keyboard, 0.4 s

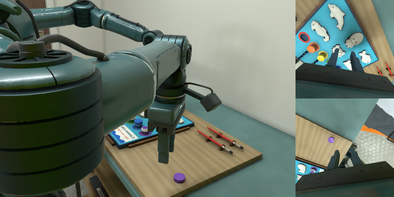R 42 295 434, 0 100 0, -33 0 -94, 33. L 20 334 841, 0 100 0, 95 0 -32, 36. Base. Camera 431, 0 38 93, 100 -1 0

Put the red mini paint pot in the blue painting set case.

L> d16 w104 e3
